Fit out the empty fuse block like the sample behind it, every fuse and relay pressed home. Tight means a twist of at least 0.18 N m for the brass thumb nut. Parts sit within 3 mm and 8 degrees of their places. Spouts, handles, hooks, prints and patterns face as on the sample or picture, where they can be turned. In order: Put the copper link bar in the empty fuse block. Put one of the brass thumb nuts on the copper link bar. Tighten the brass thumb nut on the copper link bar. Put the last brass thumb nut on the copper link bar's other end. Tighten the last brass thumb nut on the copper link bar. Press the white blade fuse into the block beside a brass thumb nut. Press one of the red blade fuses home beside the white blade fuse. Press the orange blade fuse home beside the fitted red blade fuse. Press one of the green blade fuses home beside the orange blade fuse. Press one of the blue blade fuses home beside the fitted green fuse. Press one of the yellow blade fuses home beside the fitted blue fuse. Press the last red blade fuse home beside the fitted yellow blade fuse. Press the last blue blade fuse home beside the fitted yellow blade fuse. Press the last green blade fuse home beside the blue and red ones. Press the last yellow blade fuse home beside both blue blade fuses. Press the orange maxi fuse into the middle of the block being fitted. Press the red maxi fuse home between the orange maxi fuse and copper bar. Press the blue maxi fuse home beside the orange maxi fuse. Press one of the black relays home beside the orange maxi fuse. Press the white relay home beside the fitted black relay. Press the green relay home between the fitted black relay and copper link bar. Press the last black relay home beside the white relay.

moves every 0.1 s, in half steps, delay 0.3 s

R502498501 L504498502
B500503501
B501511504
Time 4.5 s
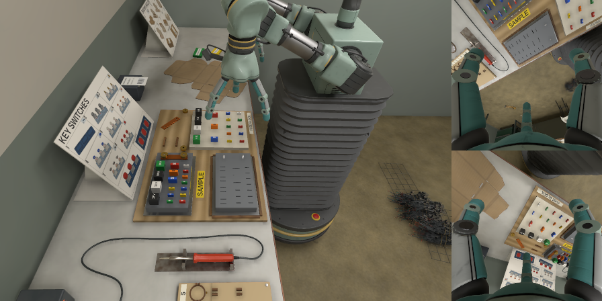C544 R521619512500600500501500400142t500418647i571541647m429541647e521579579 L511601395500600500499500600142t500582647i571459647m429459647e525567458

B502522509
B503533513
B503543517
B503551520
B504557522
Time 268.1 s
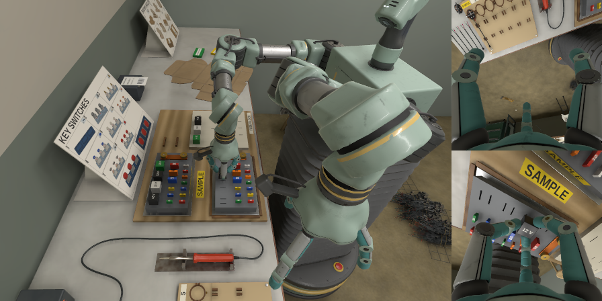C544 R503668397500600500498500600025t500481644i520510646m481509646e508598466 L537601301500600500479500598142t500582647i571459647m429459647e538568366

hold
hold
R501498507
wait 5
Rm513498495
hold
hold
R503500503
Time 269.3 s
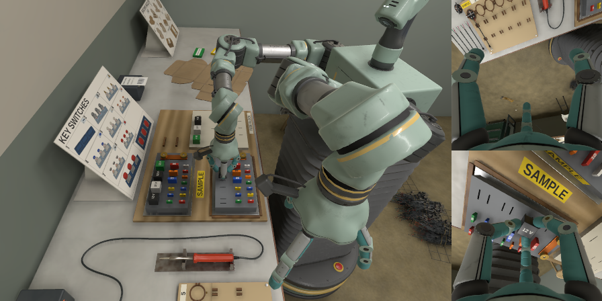C544 R503669397500600500498500600025t500481644i520510646m481509646e508598467 L537601301500600500479500598142t500582647i571459647m429459647e538568366

R503502503
R503506503
R503508503
R504508502
R502508501
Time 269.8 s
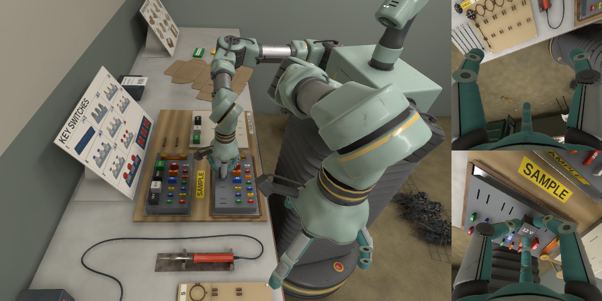C544 R504669398500600500498500600025t500481644i520510646m481510646e508598467 L537601301500600500479500598142t500582647i571459647m429459647e538568366

hold
R501502503i487497495
hold
hold
R501514503t500511494i477491488m522491488
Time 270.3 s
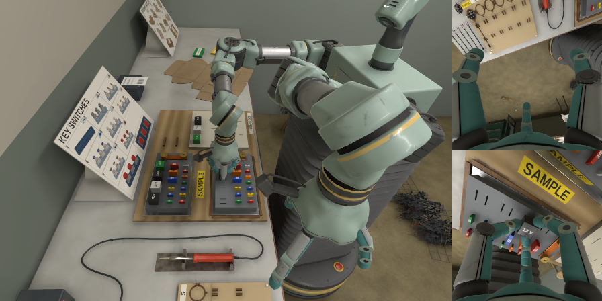C544 R504671397500600500498500600025t500482644i520510646m481510645e507599467 L537601301500600500479500598142t500582647i571459647m429459647e538568366

R503526503t500521487i465484476m534484476
R503536503t500525484i461481469m538481469
R504538502t500523486
R503536503t500523486i463480471m536480472
R503528503i462481471
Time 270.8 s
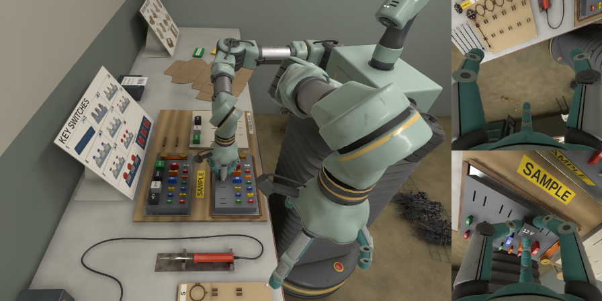C544 R504673398499600500498500600022t500484642i519509645m482509644e507600467 L537601301500600500479500598142t500582647i571459647m429459647e538568366

R503512503m535481472
R503498503
R503494503
hold
hold
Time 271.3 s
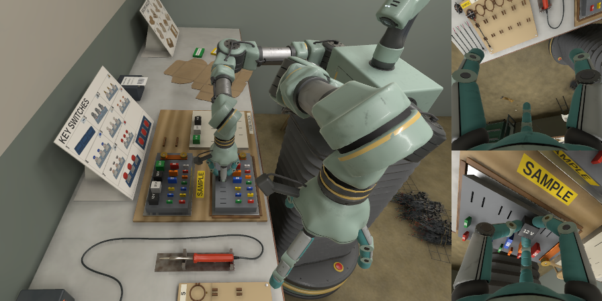C544 R503673397500600501498499600022t500484642i519508645m482509644e507601466 L537602301500600500479500598142t500582647i571459647m429459647e538568366

hold
hold
hold
Rt500513494i479489489m520489489
Rt500499500i499500500m501500500
R502474501t500499500i501501500m499501500
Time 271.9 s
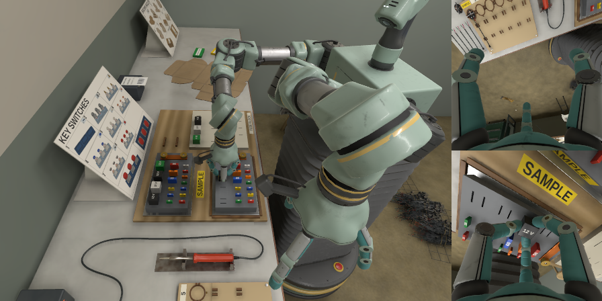C544 R504673398500600500498500600022t500484643i520508645m482509644e507601467 L537601300500600500479500598142t500582647i571459647m429459647e538568366

R500452504t500498500i502501500m498501500
R496446516t500497499i502502499m498502499
R490458533t500492501i505504500m495504500
R478476558t500490502i505505501m494505501e494494554
R467488584500498500500t500491503i505505501m494504502
R456494609t500494502m496503501
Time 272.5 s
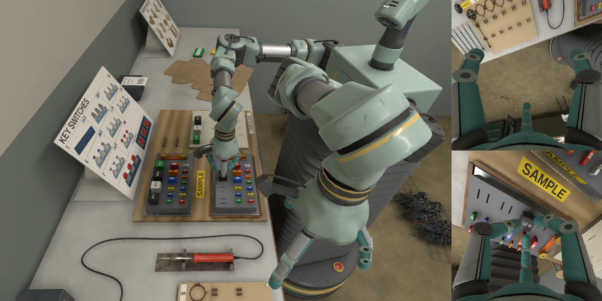C544 R502666401500600500498500600034t500477643i524511645m477512645e507596469 L537601300500600500479500598142t500582647i571459647m429459647e538568366

R450498624t500496502m497502501
R446498633t500498501i501502501
R447498636500498500500
R446498638
R448498634
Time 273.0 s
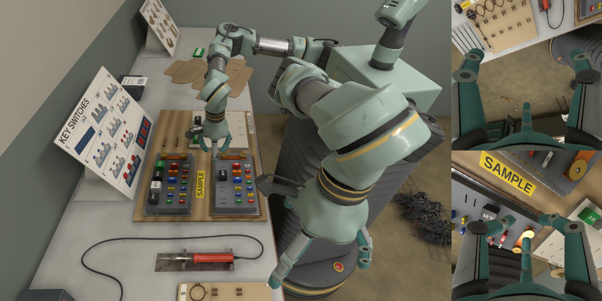C544 R492665424500600500497500600048t500468647i528516646m472516646e507595490 L537601301500600500479500598142t500582647i571459647m429459647e538568366

R448500628
R453504617
R460516600t500499500
R468530580502498501500
R478536558
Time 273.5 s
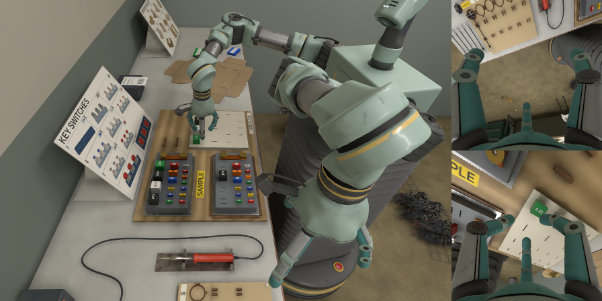C544 R482665449500600500496500600049t500468647i528517647m472516646e512594512 L537601301500600500479500598142t500582647i571459647m429459647e538568366

R486534538
R494520519500500500500
hold
hold
hold
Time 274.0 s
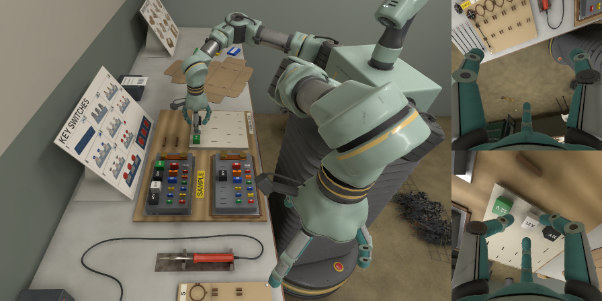C544 R477672462500600500495500600049t500467647i528517647m472516646e515598520 L537601301500600500479500598142t500582647i571459647m429459647e538568366

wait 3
R503498497
hold
hold
R503496499
hold
hold
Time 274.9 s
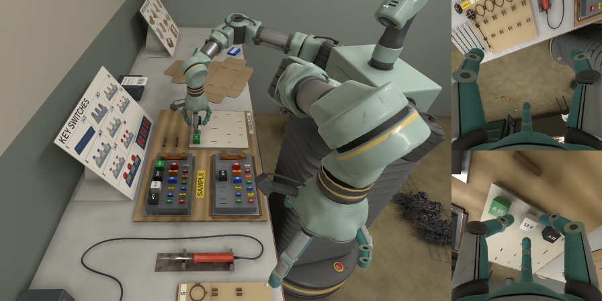C544 R477672462500600500495500600049t500467647i528517647m472516646e515598520 L537601301500600500479500598142t500582647i571459647m429459647e538568366

R502516501t500509500i492495500m507496500
R502534501t500512500i489494500m510495500
R502536501t500512500i489493500m510495500
R503522499t500506500i495497499m508496500
Rt500502498i496498497m504498498
Rt500504497i492496495m508496495
Rt500507496i488494494m512494494
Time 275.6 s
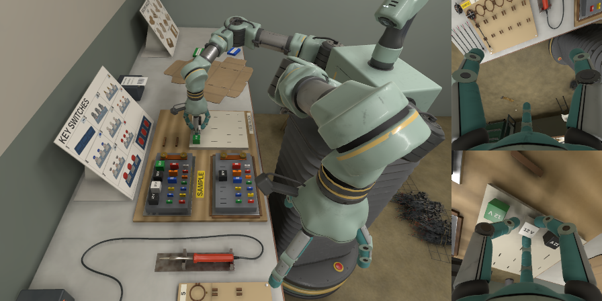C544 R477677462500600500495500600028t500480647i520511647m479511647e514601519 L537601301500600500479500598142t500582647i571459647m429459647e538568366

hold
hold
Rt500503499
R503488499
R503472499
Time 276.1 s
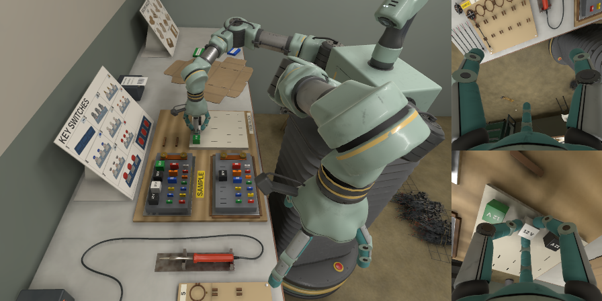C544 R477678462500600500495500600024t500483644i519510645m480509646e514601519 L537601301500600500479500598142t500582647i571459647m429459647e538568366

R505450493m512496495
R509432480
R519422456
R528418429
R536430405i488496495
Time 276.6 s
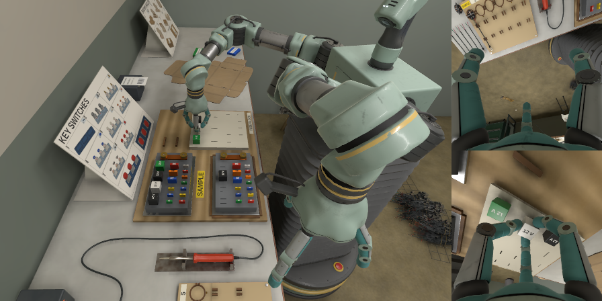C544 R477672461500600500495500600024t500483644i519509645m480509646e514598519 L537601301500600500479500598142t500582647i571459647m429459647e538568366

R545450384m512497495
R548470371500502500500
R551484365
R551492365
R552496366
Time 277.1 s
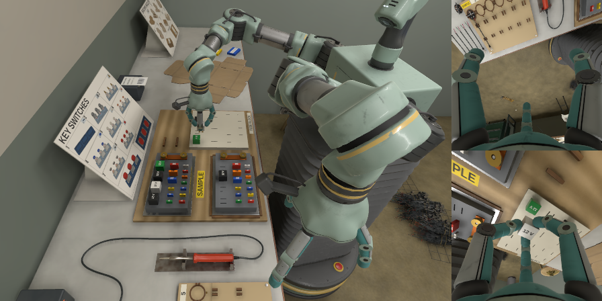C544 R485658438500600500496500600024t500483644i519509645m480509646e511590505 L537601301500600500479500598142t500582647i571459647m429459647e538568366

R552498366
R552498366500502500500i488497495
R549502369
R548512377
R542526392
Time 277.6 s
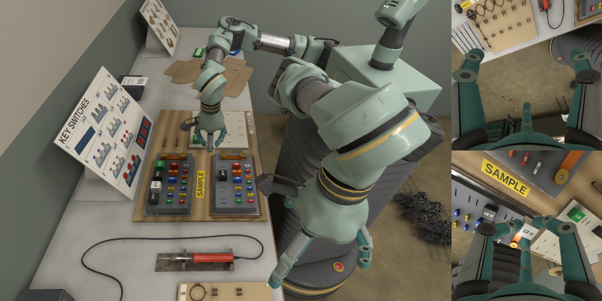C544 R494658411500600500496500600024t500483644i519509645m480509646e507590480 L537601301500600500479500598142t500582647i571459647m429459647e538568366

R536540411
R525546435
R519542456
R511530474
R507516490
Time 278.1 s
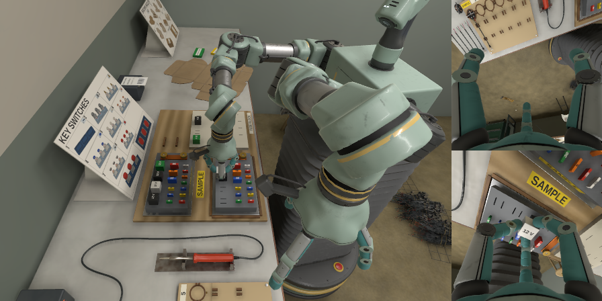C544 R503666388500600501497499600024t500483644i519509645m480509646e510595458 L537602300500600500479500598142t500582647i571459647m429459647e538568366

hold
hold
hold
hold
hold
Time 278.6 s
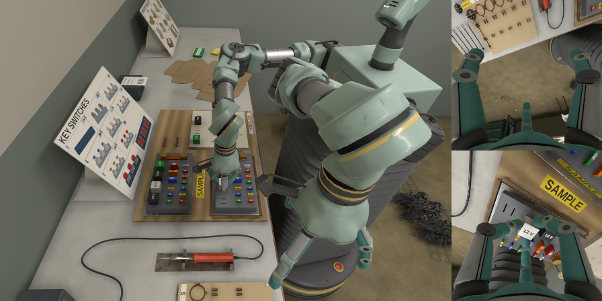C544 R504669385500600500497500600024t500483644i519509645m480509646e511598454 L537601300500600500479500598142t500582647i571459647m429459647e538568366

R500496504
hold
R501498507i487497495
R502498505
hold
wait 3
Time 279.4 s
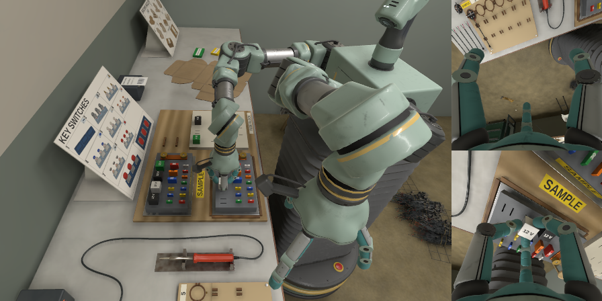C544 R504669386500600500497500600024t500483644i519509645m480509646e510598455 L537601300500600500479500598142t500582647i571459647m429459647e538568366

hold
R504500502
R504504502500498500500
R506508502
R503508503
R503508503i487497495
R501508503
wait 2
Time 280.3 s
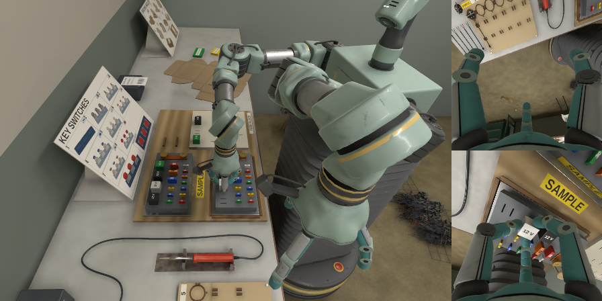C544 R504671386500600501496499600024t500483644i519509645m480509646e510599454 L537601300500600500479500598142t500582647i571459647m429459647e538568366

Rm512498495
hold
hold
R503514503t500511495i478491489m522492489
R503526503t500521487i466484477m534484477
R503536503t500525484i462481470m538482471
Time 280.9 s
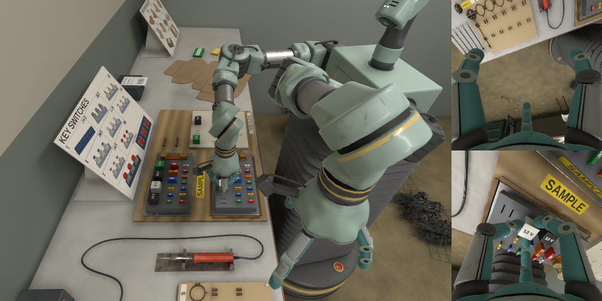C544 R504671385500600500496499600024t500484644i519510645m480509645e510600454 L537601300500600500479500598142t500582647i571459647m429459647e538568366

R503538503i462482470m538482471
R503536503i463480471m536481472
R500524504t500523485
R502510505
R502496505
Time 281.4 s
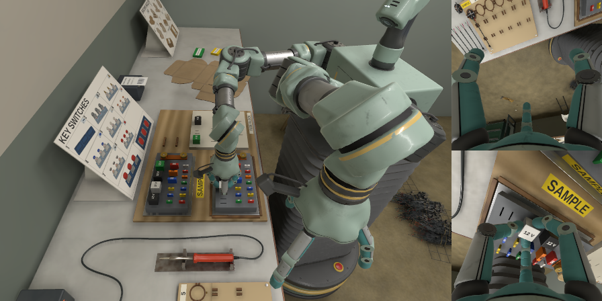C544 R504674385499600500496500600021t500486642i518509644m481509644e510602454 L537601301500600500479500598142t500582647i571459647m429459647e538568366

R503492503
hold
hold
hold
hold
